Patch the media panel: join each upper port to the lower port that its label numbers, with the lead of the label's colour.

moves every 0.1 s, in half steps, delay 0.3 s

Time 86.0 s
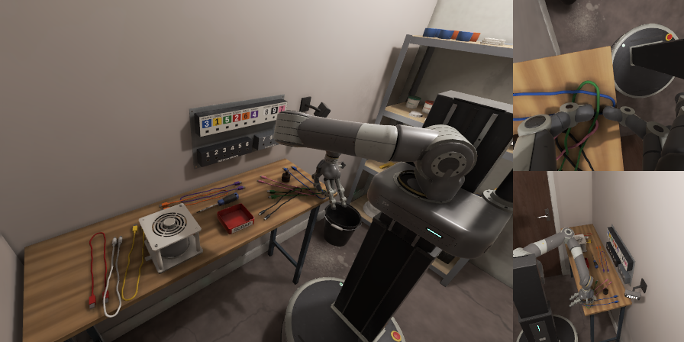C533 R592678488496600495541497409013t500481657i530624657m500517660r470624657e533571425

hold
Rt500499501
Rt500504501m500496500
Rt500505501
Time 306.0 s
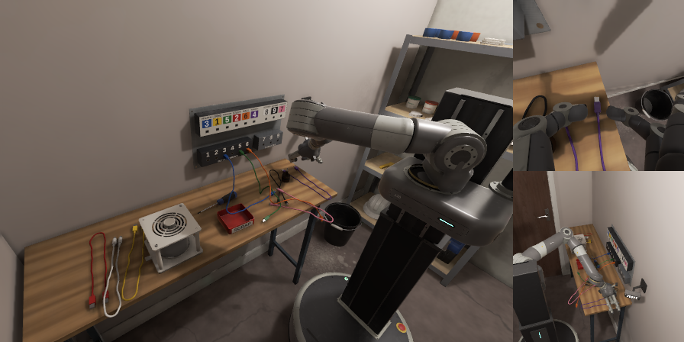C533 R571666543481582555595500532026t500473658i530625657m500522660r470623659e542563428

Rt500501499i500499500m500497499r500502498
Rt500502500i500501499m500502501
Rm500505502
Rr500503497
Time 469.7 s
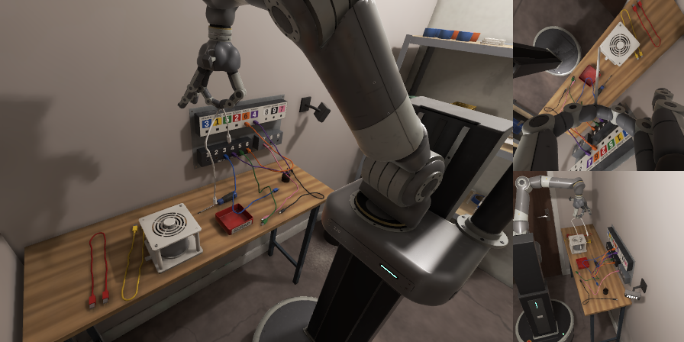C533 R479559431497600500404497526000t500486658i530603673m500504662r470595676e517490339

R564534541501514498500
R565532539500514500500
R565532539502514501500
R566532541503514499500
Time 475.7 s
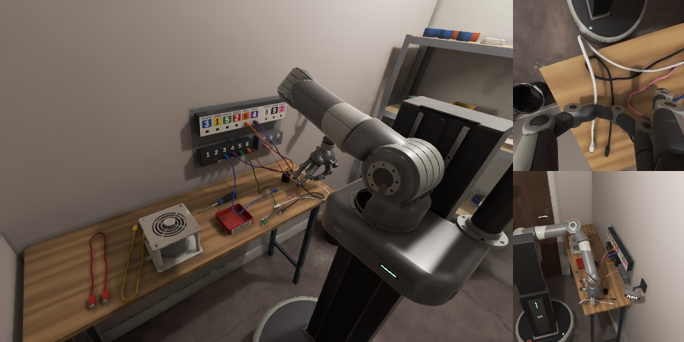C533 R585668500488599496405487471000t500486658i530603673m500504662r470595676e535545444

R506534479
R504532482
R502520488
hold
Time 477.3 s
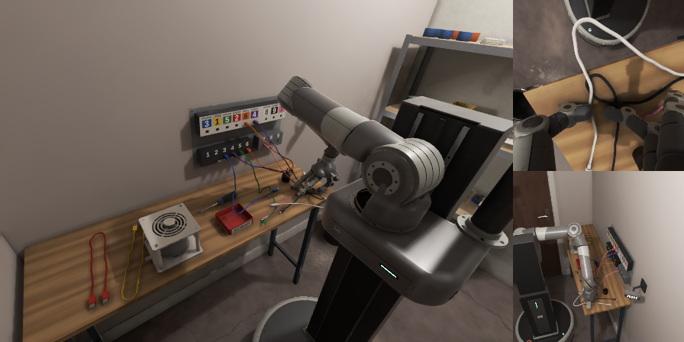C533 R587680494487599496405486471023t500476658i530617664m500522659r470615665e536552445

Ri500505495r500502498
Rt500496501
Rt500498501i500504496
hold
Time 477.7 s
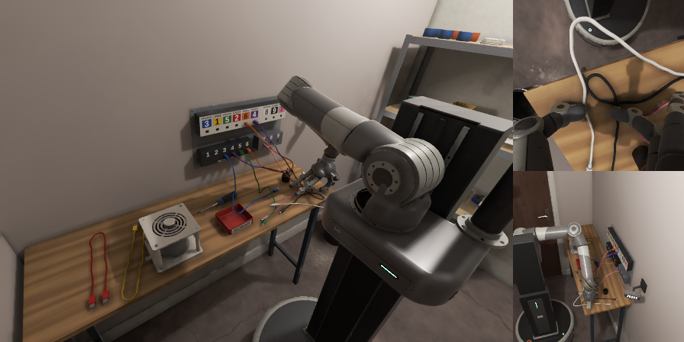C533 R587679494487599496405487471037t500468657i530621660m500528660r470625657e536552445

Rt500500502
hold
Rt500501502i500505496
hold
Rt500501501i500503497
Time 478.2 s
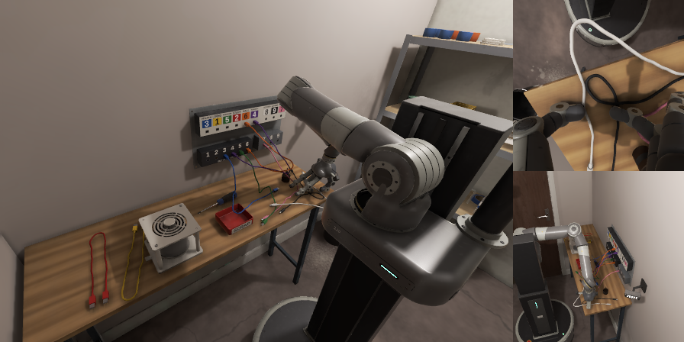C533 R587679494487599496405487471037t500467657i530621660m500528660r470625657e536552445

R498500499t500501501
R498482499t500501501
R498460499t500501501
R500448500t500501499
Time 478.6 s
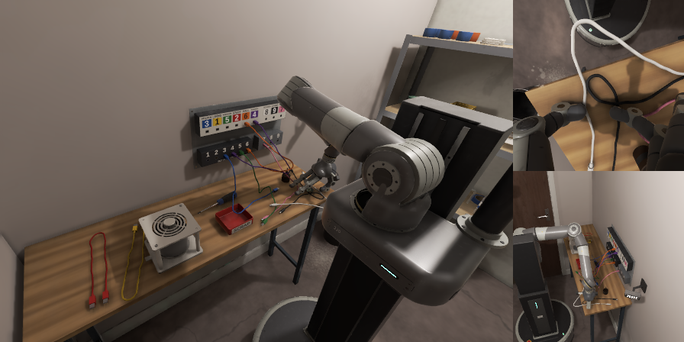C533 R587679494487599496405487471036t500469658i530625657m500528660r470625657e536552445

R500452500t500501499
R500472500
R500490500
hold
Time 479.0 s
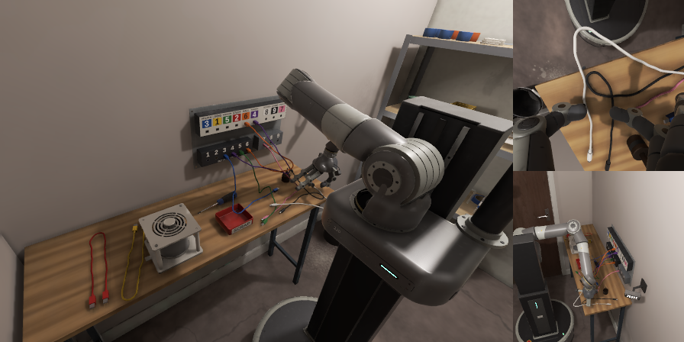C533 R587671494487599496405487471035t500470659i530625657m500528660r470625657e535546444

hold
B496500500
B485500500
B470500500
B459500500
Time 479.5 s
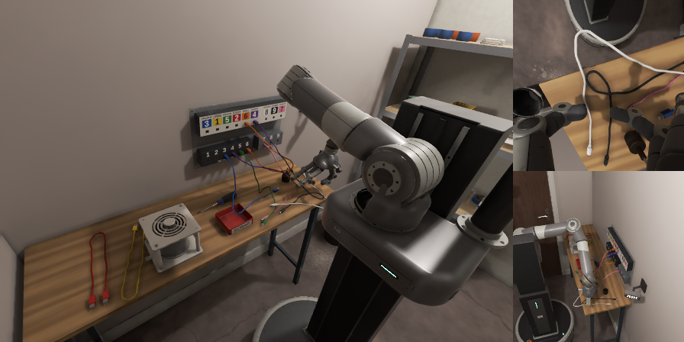C533 R587668494487599496405486471034t500470658i530625657m500528660r470625657e535544443

B457500500
B463500500
B478500500
hold
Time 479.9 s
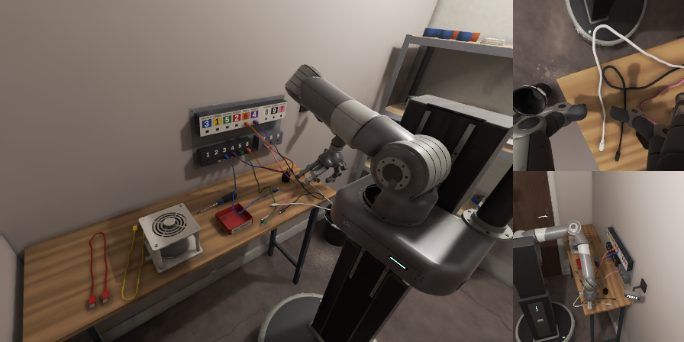C533 R596668500487599496405487471034t500470658i530625657m500528660r470625657e544544450

hold
hold
hold
hold
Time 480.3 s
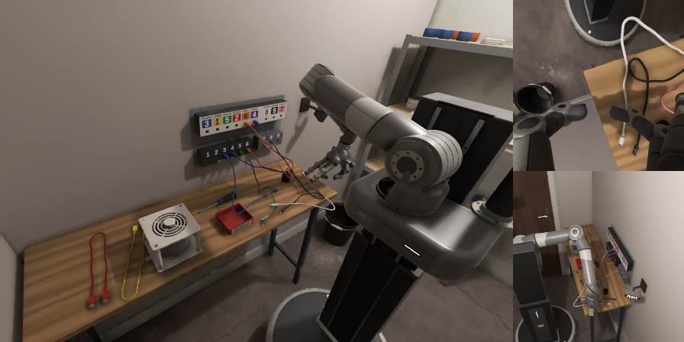C533 R605669507487599496405486471034t500470658i530625657m500528660r470625657e553544456

hold
hold
hold
R502472501t500503500m500497500
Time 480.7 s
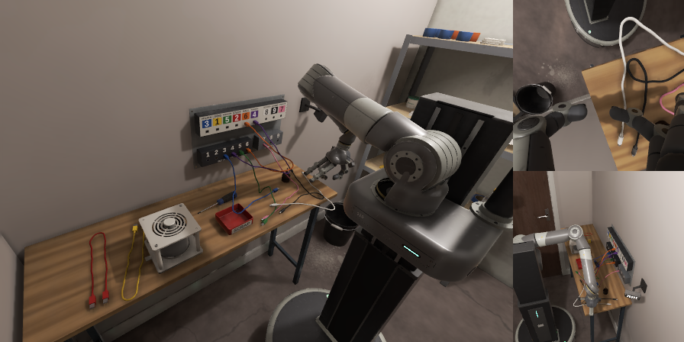C533 R605668506487599496405486471034t500470658i530625657m500528660r470625657e552544456

R502444501502494501500t500505500m500495500
R497428503506476502500
R493424506510458502500t500504500m500496500
R491430507512448502500t500500499i500499501m500497499r500499501
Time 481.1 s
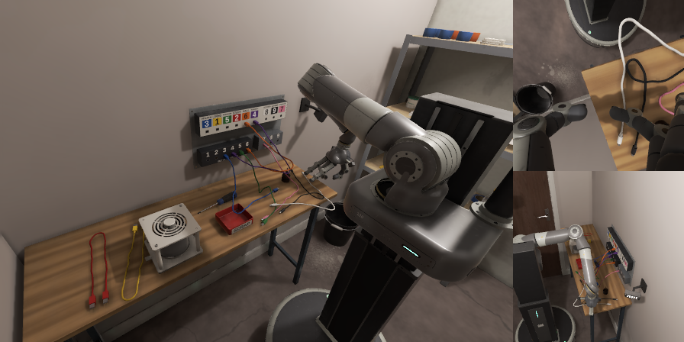C533 R605666507487599496405486471034t500470658i530625657m500527660r470625657e552542455

R486440508513442505500t500506497i500495505m500488495r500495504
R486450508514440503500t500500499i500500501m500497499r500499500
R488456510515440501500t500506497i500496504m500490496r500496504
R486468510515440499500t500499501i500502498m500506503r500503497e486490486
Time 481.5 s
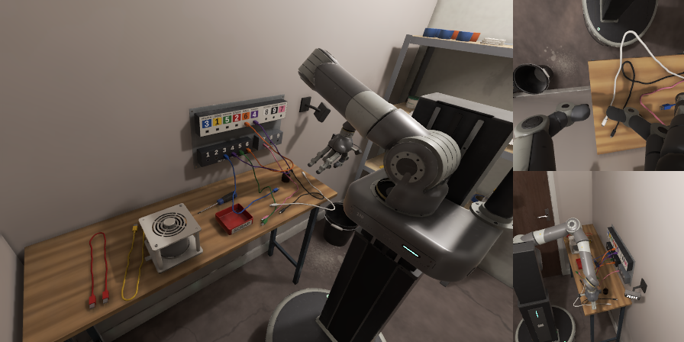C533 R604650508486599499417488445024t500475658i530625657m500522660r470625657e550531451

R485478512516442497500
R483488511518442496500i500504496
R484492513521442495500i500504496r500503497
R484496513521444495500i500504496r500503497
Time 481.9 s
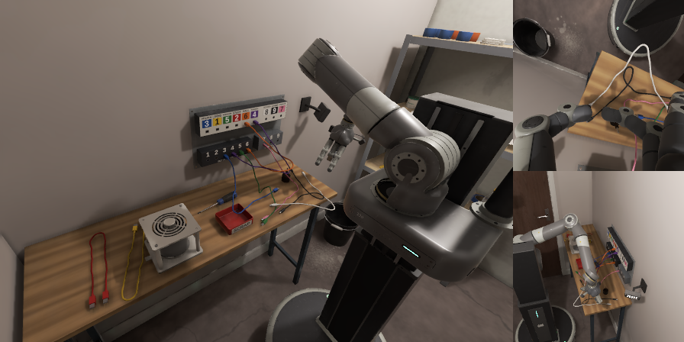C533 R601640510484599504452496412013t500478656i530621660m500514657r470623658e548526447

R483498513520444492500i500503497r500503497
R482498515521444491500
R480498514521442491500r500503497e473514486
R482500515521444489500r500503497
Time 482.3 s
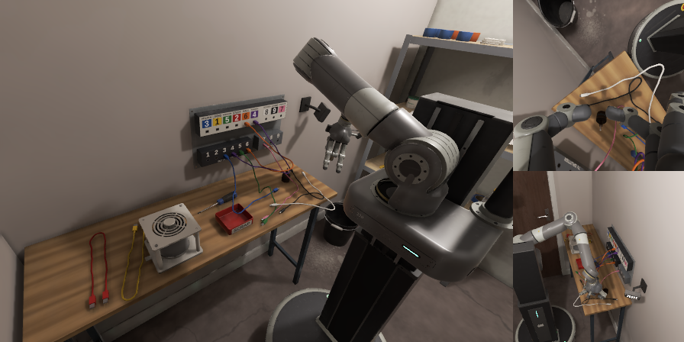C533 R597638513485598512495511401022t500476657i530621660m500522660r470620661e544525444

R481502516522444487500i500503497r500503497
R481502516523444485500
R481502516521444484500r500505496
R480504514521446482500i500503497
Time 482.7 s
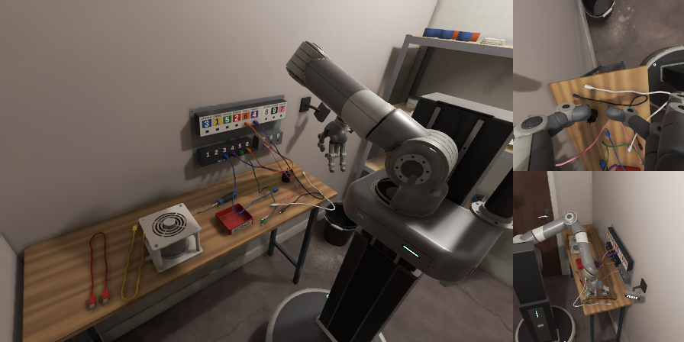C533 R593638516485597520539525411023t500476657i530620661m500522660r470617664e539528441

R479506516522446480500
R479514518523446479500i500503497r500505496
R478524520522448476500i500503497r500505496e461558479
R477534521523450472500i500503497
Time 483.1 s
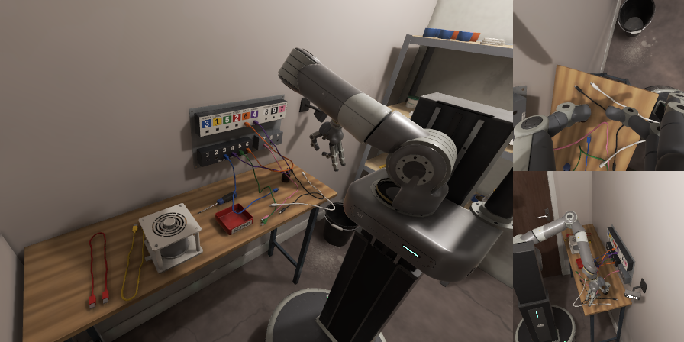C533 R589639520486594530575530441023t500476658i530619662m500522660r470618663e533532438

R475544521526452471500
R475554521527454472500r500502498
R478562520529458474500
R484572513521472482500i500506495
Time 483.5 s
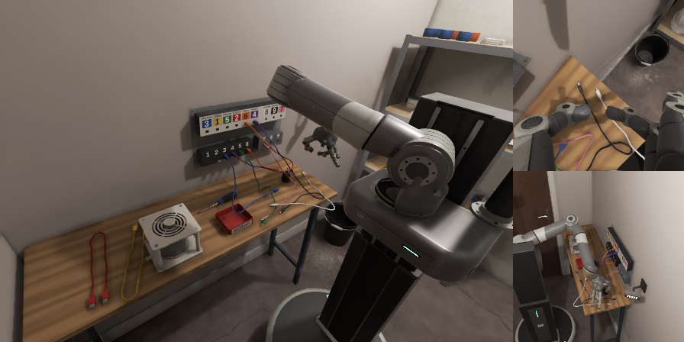C533 R584644525489591541596520481023t500476658i530617664m500522660r470623658e525544434

R492580505514484492500
R499572502507494498500r500503497
R503556499i500505496
R500530500i500505496
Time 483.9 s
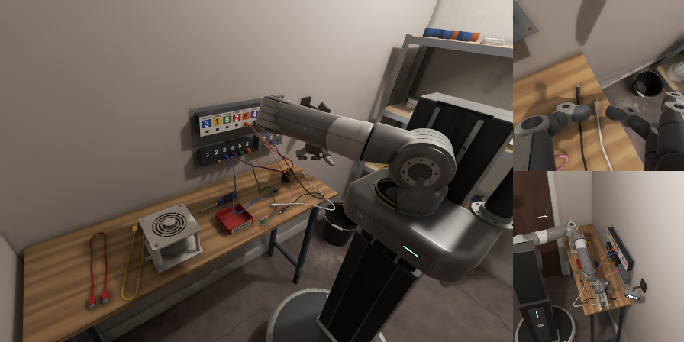C533 R579657530492584554599502513023t500476658i530616664m500522660r470623659e519564428

R501510498i500505496
R501500498500500500500i500504496
hold
R500502500
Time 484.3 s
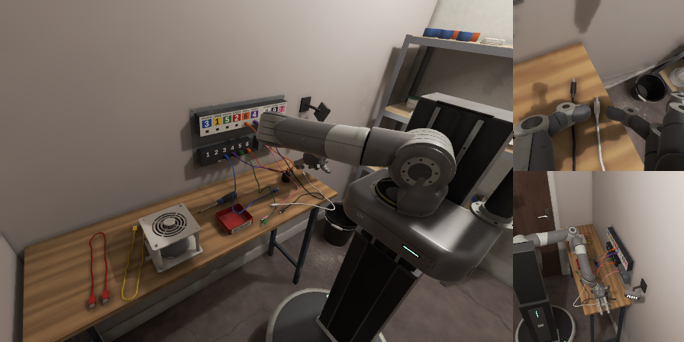C533 R579669530491582556599500516023t500476658i530621661m500522660r470622659e520573428

R500520500
R500538500498500499500
R500540500
R500536500
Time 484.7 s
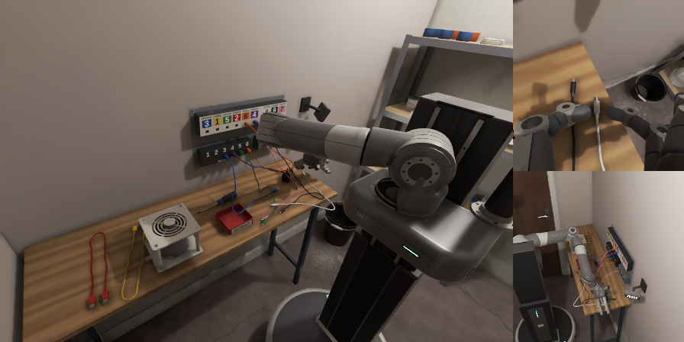C533 R579669530491582556599500516023t500476658i530624657m500522660r470622659e520574428

R498530499
R501526498
R501514498
hold
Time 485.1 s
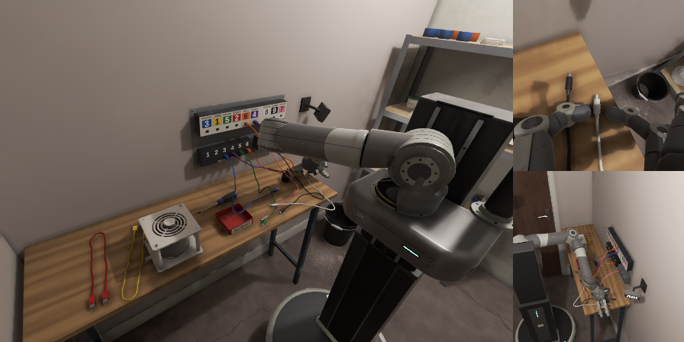C533 R579677530491583555599500516023t500476658i530624657m500522660r470622659e521579429

R500504500t500500501
hold
Rt500503501m500496501r500502498
Rt500504501
Rm500495501
Rt500504500m500495500
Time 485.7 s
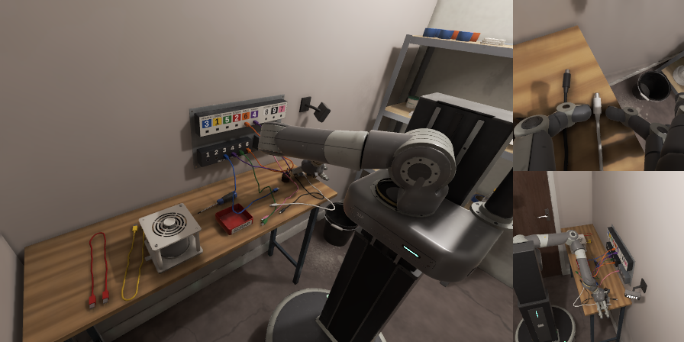C533 R579681530491583555599500516022t500476657i530624657m500522660r470622659e522581429

Rm500495500
Rt500503500m500495500
R501504498t500503501m500495500
Rt500503501m500499500
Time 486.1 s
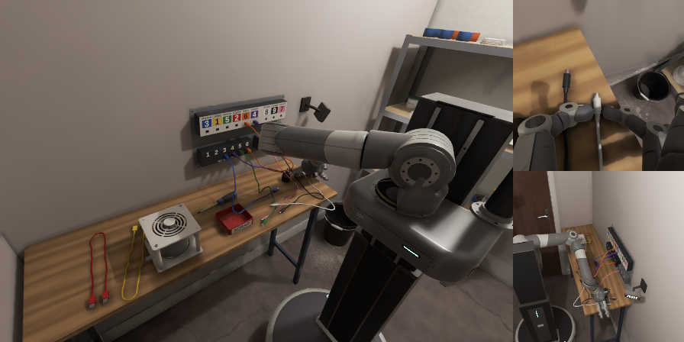C533 R579680530491583555599500516012t500480657i530624657m500516660r470621660e522581429

Rt500502499i500499501m500494497
Rt500509494i500494505m500483489r500499500
Rt500516490i500493506m500472480r500496503
Rt500518489i500492506m500471479r500493505
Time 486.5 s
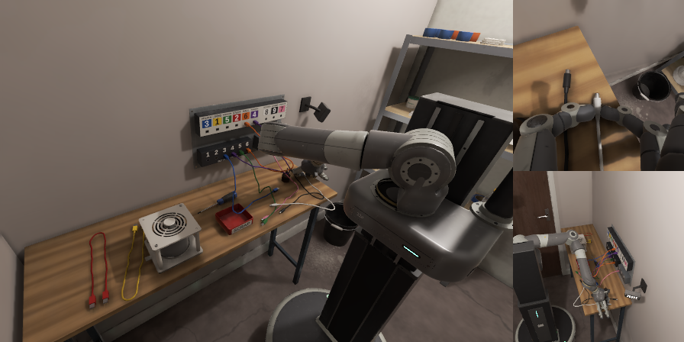C533 R579680530491583555599500516007t500483658i530624657m500513660r470621660e522581428

Rt500519488i500492506m500470478r500494504
Rt500520487i500492506r500496503
Ri500492505
Ri500492505m500470478r500501499
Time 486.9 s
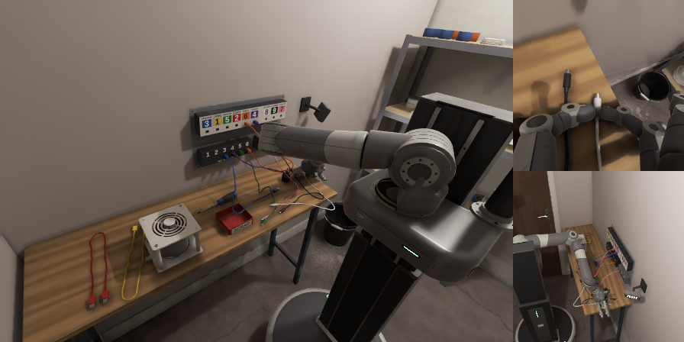C533 R579680530491583555599500516005t500483657i530617663m500511659r470612668e522581428

Ri500492505
R501502498i500492505
R500484500i500492505
R500464500i500492504
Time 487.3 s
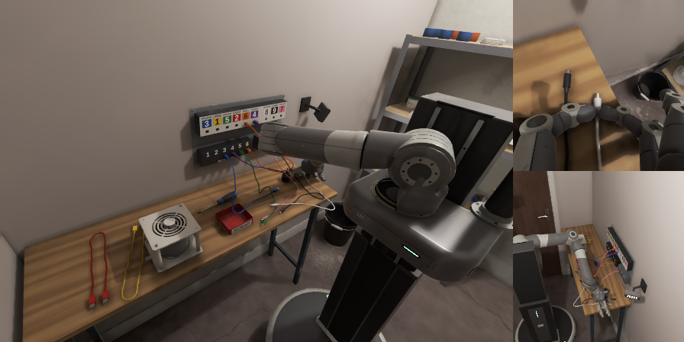C533 R579680530491583555599500516005t500483657i530607669m500511660r470607671e522581428

R496446500497498501500t500517489i500493503m500474482r500504498
R491440501494496504500t500514491i500493503m500478486r500501499
R480436503490494511500t500511494i500493503m500483490
R469436503484490515500t500512493i500496502m500481488r500501499
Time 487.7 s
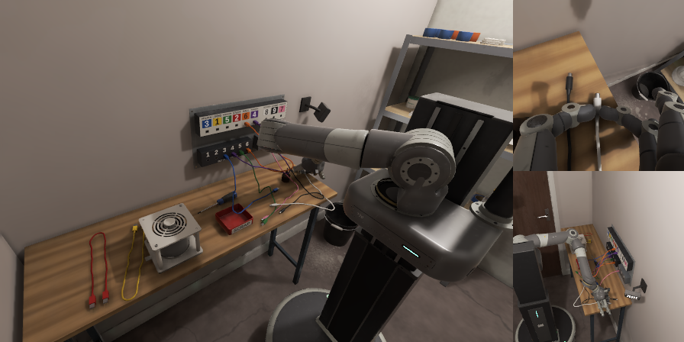C533 R578675530491583555599500516005t500483658i530598675m500511660r470603673e521579428

R460436500482486519500t500514491i500499500m500478485r500498501
R450438497482482521500t500516489i500502499m500475482r500497501
R443442492485482522500t500518488m500472480
R440448489488482526500t500520486i500502499m500470477r500497501
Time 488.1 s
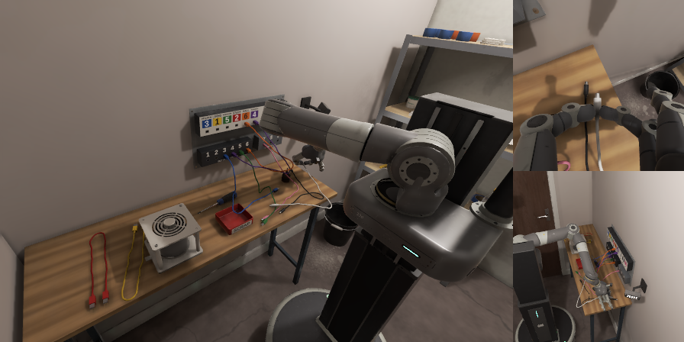C533 R573661530480586547597510522005t500483658i530591678m500511660r470604672e522565432

R437450485488482526500r500496502
R440450484488482527500t500521486m500469477r500495502
R442452479492482533500i500501500
R444456477495482537500
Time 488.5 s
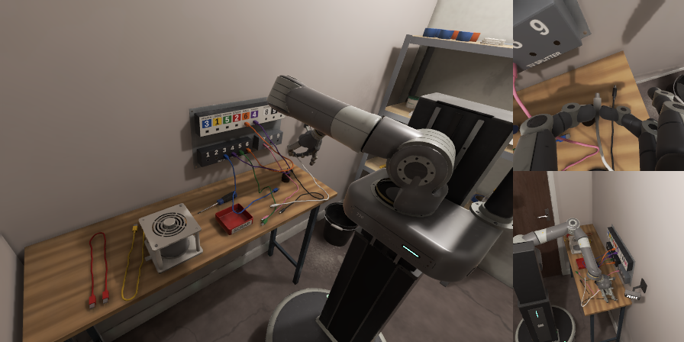C533 R560649528460585534590530532005t500483658i530593677m500511660r470600674e527549437

R447472489496486533500
R451488505497490526500
R461506520498494516500
R474514524
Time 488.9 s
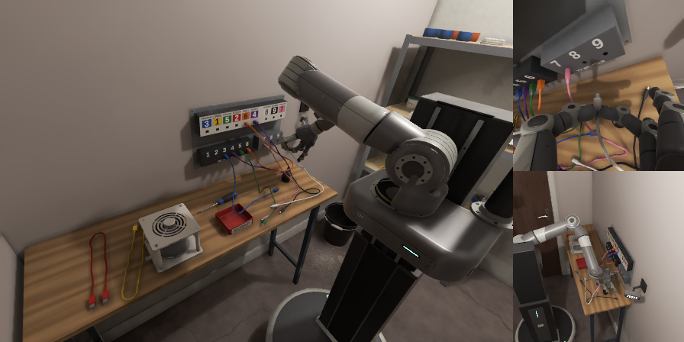C533 R546639523437574524576551541005t500483658i530595677m500512660r470595676e535537442

R486512514t500519487m500471479r500498501
R496504505i500499500
Rt500516490i500496501m500475484r500495502
Rt500512492i500495502m500480488r500494502
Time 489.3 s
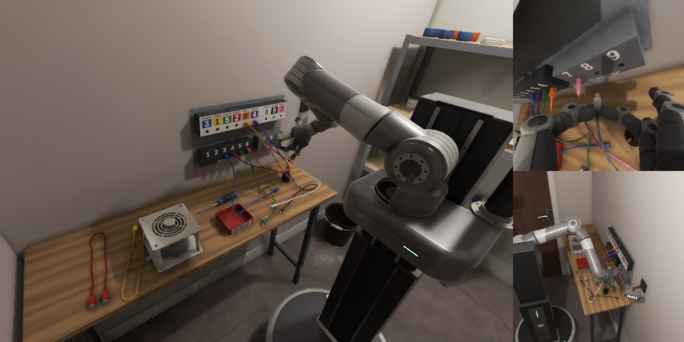C533 R539640527430568520569559543005t500484658i530594677m500512660r470595676e540538446

Rt500510494i500507497m500483491r500507497
Ri500519490r500519490
Ri500519490r500519490
Ri500519488r500519488
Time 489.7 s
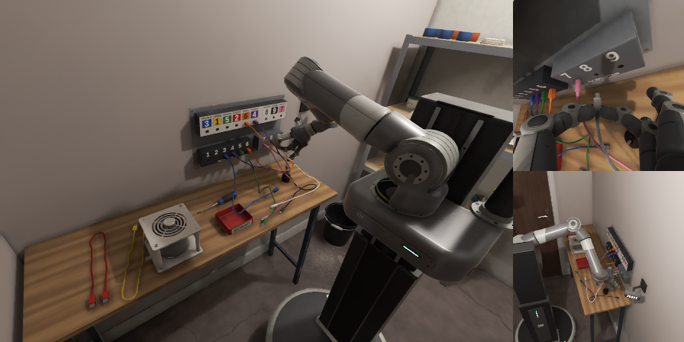C533 R539640527430568521569558543005t500483658i530591678m500511661r470591678e540538446

Ri500517487m500484490r500517488
Ri500515489r500514489
Ri500510492r500510492
hold
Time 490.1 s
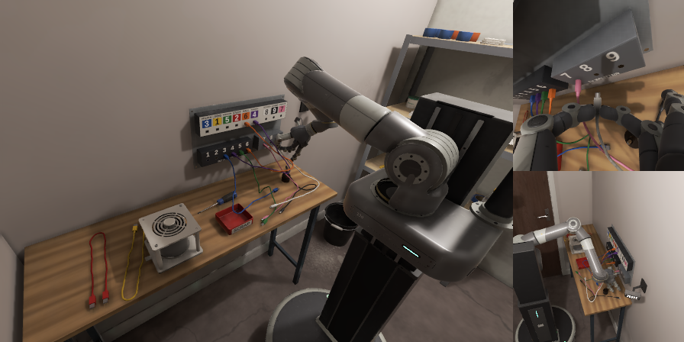C533 R539640527430568521569558543005t500483658i530613666m500511661r470613666e540538446

Ri500502498
hold
hold
R495498507492494504500
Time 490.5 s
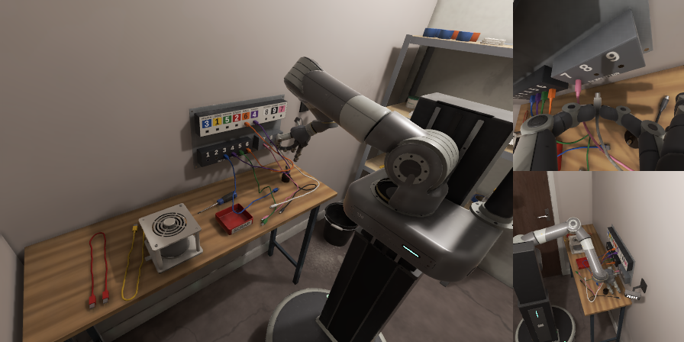C533 R539640527430568521569558543005t500483658i530626656m500511661r470626656e540538446

R491498514485486505500
R493500519482484504500
R491500518482484504500
R489498517485486505500
R490498516488488504500
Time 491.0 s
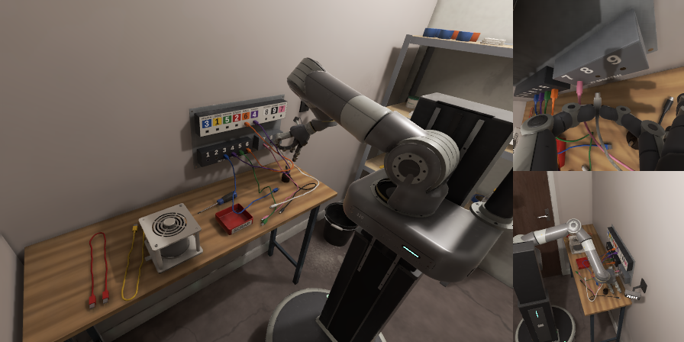C533 R537640529427567513566562543005t500483658i530626655m500511661r470626656e544539449

R489498517
R487500517
R486500514
R491498514
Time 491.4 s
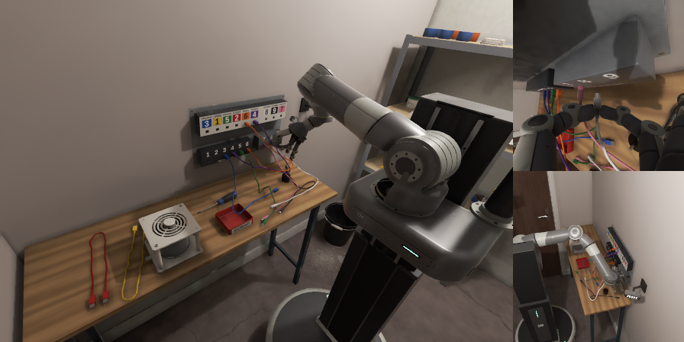C533 R535640532425566497559569541005t500483658i530626655m500511661r470626656e553544456

R495498509
hold
hold
hold
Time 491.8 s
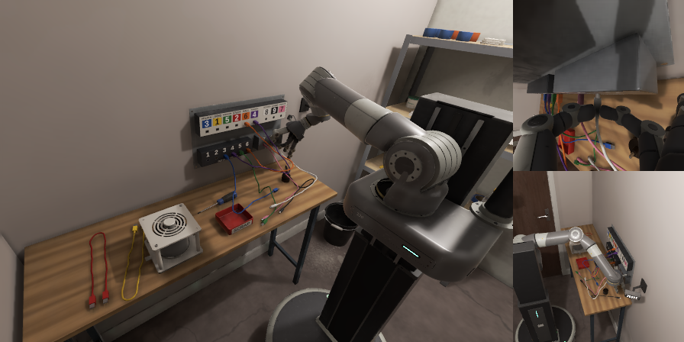C533 R533640535425566496559570542005t500483658i530626655m500511661r470626656e555546457

R496500505
R493500508
R493500508
R494500504
